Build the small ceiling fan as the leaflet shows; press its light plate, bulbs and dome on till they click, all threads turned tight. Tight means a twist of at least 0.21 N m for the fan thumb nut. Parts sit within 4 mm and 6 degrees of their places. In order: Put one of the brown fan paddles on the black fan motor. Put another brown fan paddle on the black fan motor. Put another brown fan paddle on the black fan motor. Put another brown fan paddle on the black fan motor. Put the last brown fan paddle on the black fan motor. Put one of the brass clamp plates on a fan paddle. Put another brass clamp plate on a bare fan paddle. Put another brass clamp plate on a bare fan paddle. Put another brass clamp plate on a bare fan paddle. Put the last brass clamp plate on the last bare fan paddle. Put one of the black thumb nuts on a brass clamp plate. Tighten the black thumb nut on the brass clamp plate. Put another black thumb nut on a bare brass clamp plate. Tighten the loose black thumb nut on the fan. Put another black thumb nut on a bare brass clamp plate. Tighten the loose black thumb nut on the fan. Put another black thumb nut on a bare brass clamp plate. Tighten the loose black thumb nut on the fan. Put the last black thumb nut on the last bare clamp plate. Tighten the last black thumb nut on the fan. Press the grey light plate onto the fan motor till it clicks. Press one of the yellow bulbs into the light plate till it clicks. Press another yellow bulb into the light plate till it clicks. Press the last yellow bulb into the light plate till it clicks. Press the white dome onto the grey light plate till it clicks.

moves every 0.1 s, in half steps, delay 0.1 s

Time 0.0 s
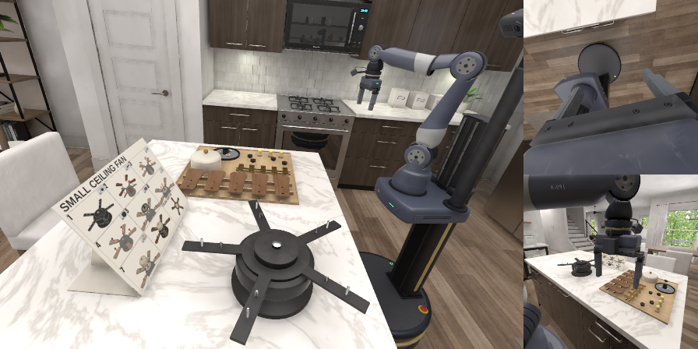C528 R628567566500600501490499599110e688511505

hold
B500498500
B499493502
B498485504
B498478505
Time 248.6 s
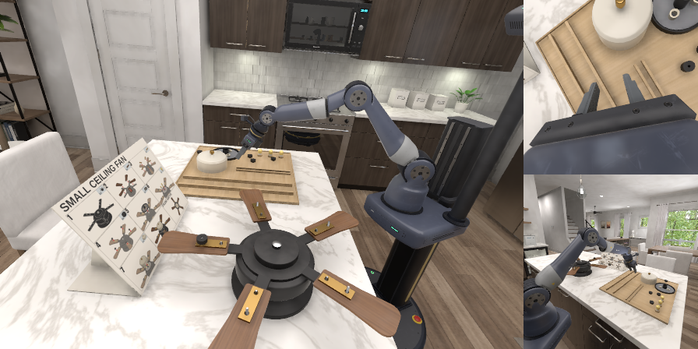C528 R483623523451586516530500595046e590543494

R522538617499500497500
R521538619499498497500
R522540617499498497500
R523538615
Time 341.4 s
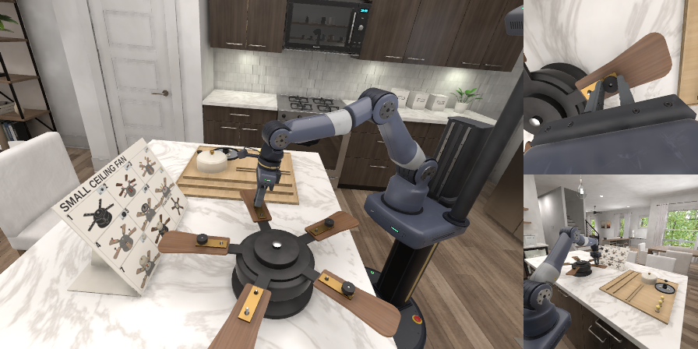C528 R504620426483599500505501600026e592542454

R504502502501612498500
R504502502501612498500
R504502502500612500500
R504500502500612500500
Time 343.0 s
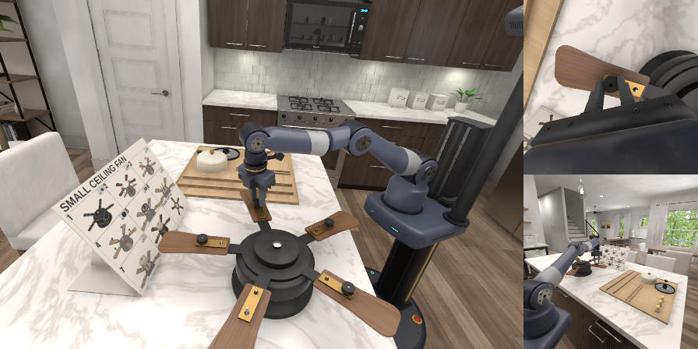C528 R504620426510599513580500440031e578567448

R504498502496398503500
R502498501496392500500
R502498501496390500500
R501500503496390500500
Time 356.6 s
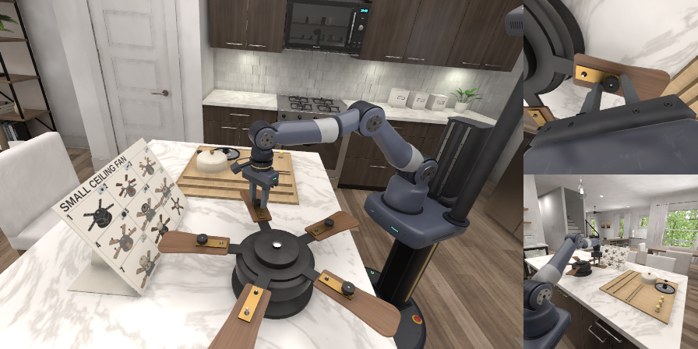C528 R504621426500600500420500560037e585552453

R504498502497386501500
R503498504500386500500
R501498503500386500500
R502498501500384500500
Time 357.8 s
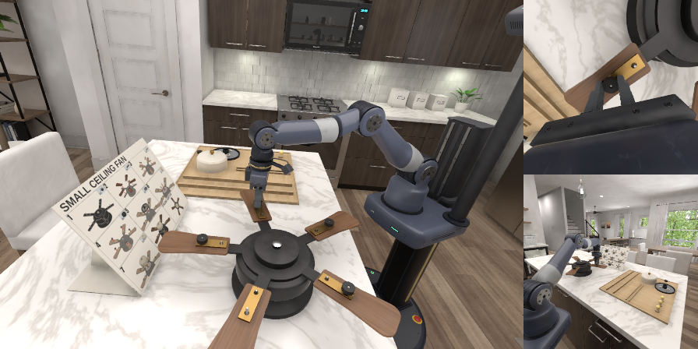C528 R505621426500600500482500402026e585552453

R501500503500606500500
R501500503502614501500
R501500503503614499500
R503500504501616498500
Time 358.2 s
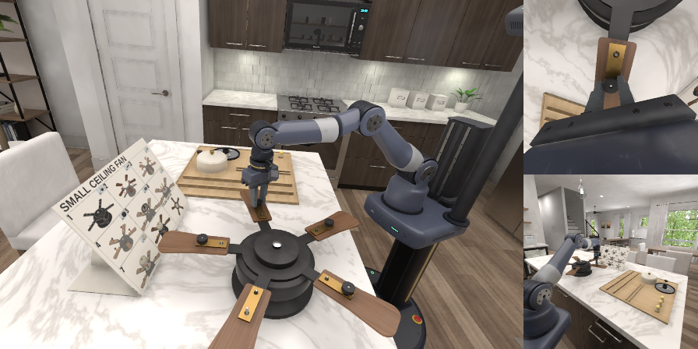C528 R504621426500600499418499443026e585552453

R503500504501614498500
R503500504501614498500
R504500505501614498500
R504500505502616496500
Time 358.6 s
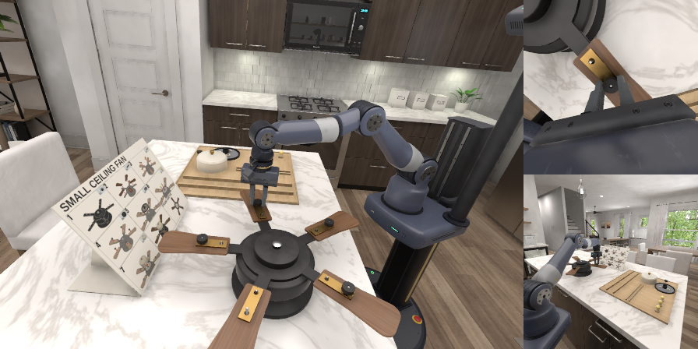C528 R504621426499600499403499524026e585552453

R505500503502616496500
R505500503501614498500
R505500503501614498500
R505500503501616498500
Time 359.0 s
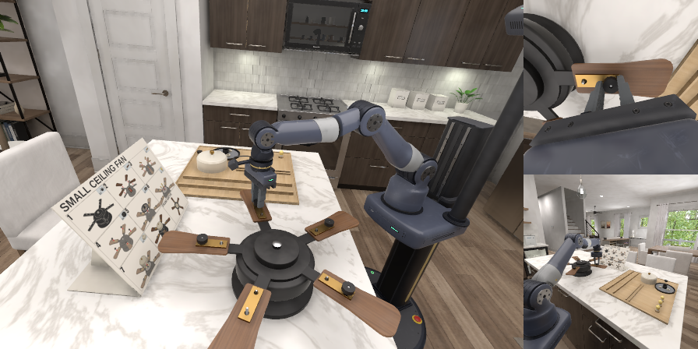C528 R504621426499600500455500589026e585552453

R505500503499614497500
R506500501499614497500
R506500501499614497500
R506500501499614497500
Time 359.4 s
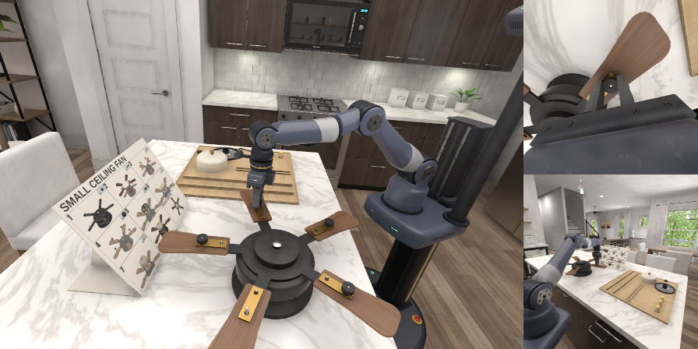C528 R504621426499600500539500592026e585552453

R506500501499614497500
R506500501499614497500
R505500498499614497500
R505500498499614497500
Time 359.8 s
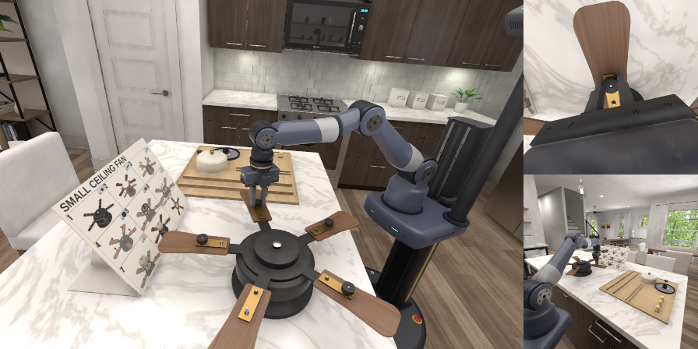C528 R504621427499600500595501532026e585552453

R505500498499616497500
R504500500499614497500
R503500499499612497500
R503500499499598497500
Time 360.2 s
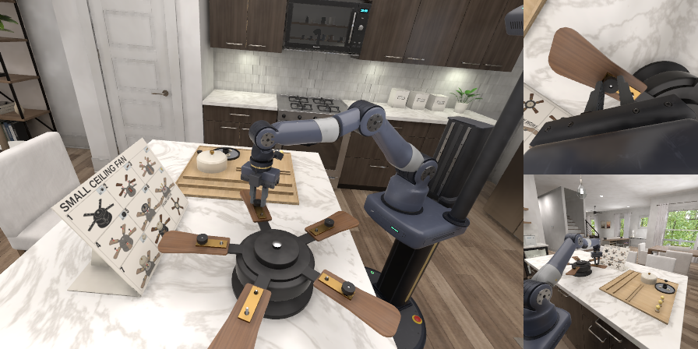C528 R504621427499600500586501449026e585552453

R503500499498578499500
R503500499500546500500
hold
hold
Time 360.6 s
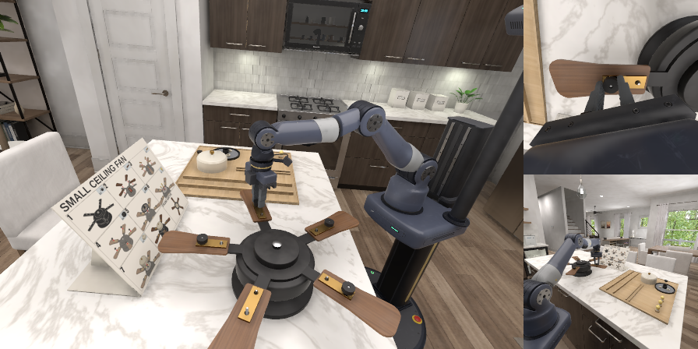C528 R505621426500600500553500415026e585552453

hold
R502500501498468499511
R502500501498434499500
R502498501500410500500
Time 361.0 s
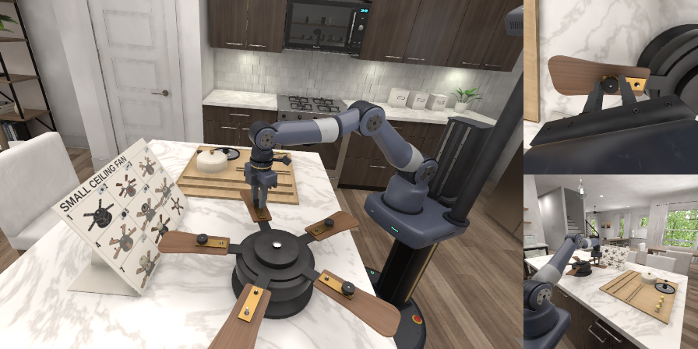C528 R505621426500600500566500425035e585552453

R502498501499394502500
R502498501497388501500
R501498503498386499500
R501498503500386500500
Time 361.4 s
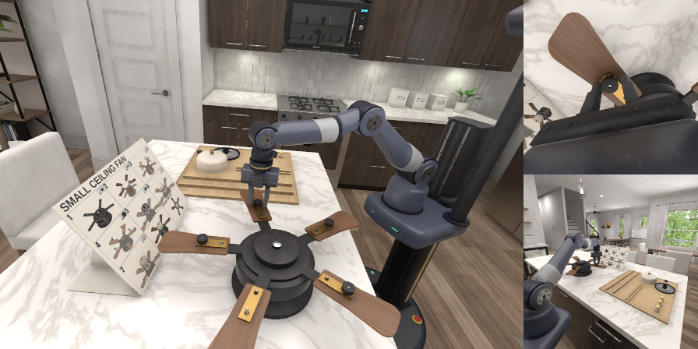C528 R505621426500600499600500493037e585552453

R502498501499386502500
R502498501499386502500
R502498501500386500500
R502498501500386500500
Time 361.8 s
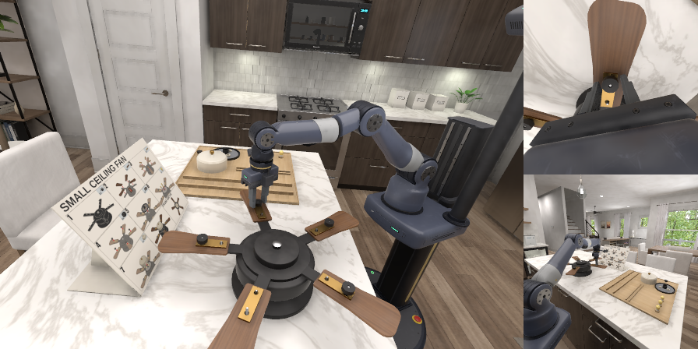C528 R504621426500600500571500571037e585552453

R502498501498384499500
R504498502498386499500
R501500503499386502500
R502498501499386502500
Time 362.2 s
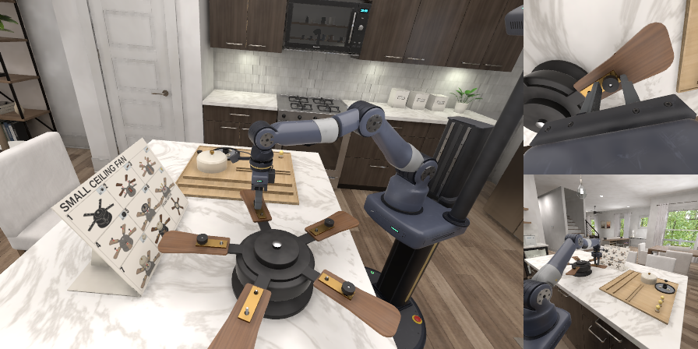C528 R505621426500600500492500600037e585552453

R502498501500386500500
R502498501500386500500
R502500501498384499500
R502498501498386499500
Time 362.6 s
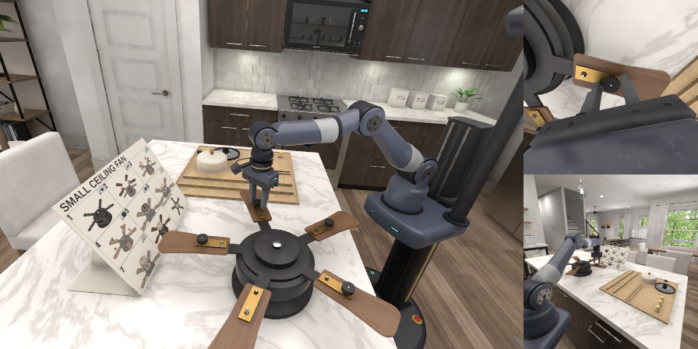C528 R504621426500600500419500559037e585552453

R501498503499386502500
R503498504499388502500
R504498502499388502500
R502498501500384500500
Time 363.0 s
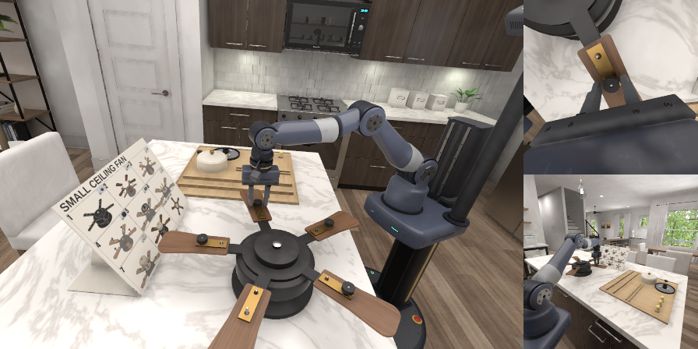C528 R505621426500600500402500478037e585552453

R502498501500386500500
R502500501498386499500
R502498501497390501500
R501498503499402502500
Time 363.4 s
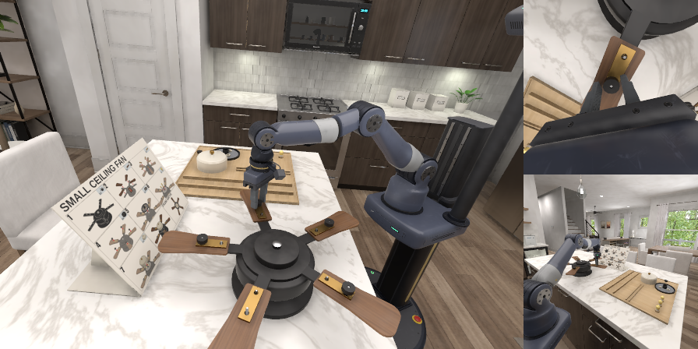C528 R505621426501600500453500412037e585552453

R501498503499428502481
R502498501500484500500
R502498501500542500500
R502498501500582500500
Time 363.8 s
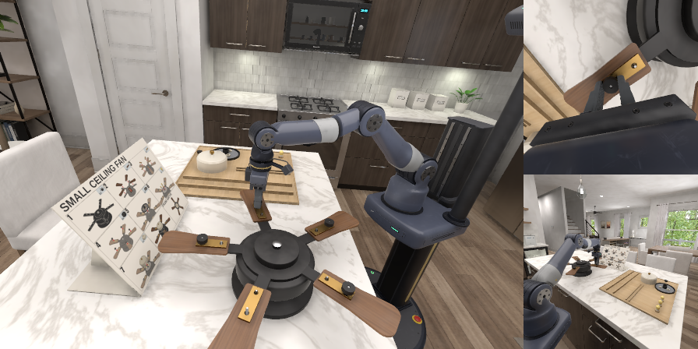C528 R505621426500600500482500402026e585552453

R502498501500600500500
R502498501500608500500
R503498504501608498500
R503498504501608498500
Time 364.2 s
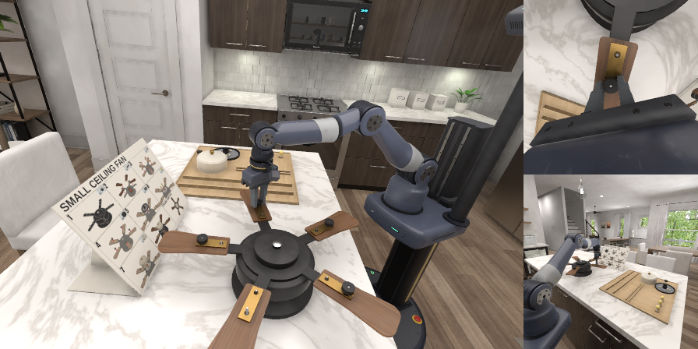C528 R504621426500600499421499439026e585552453

R503498504501610498500
R503500504501608498500
R503500504501608498500
R505500503502608496500
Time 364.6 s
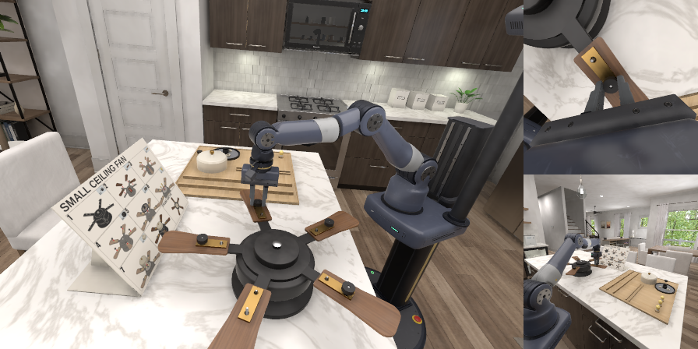C528 R504621426499600499401499516026e585552453

R505500503502608496500
R505500503501608498500
R505500503501608498500
R505500503499608497500
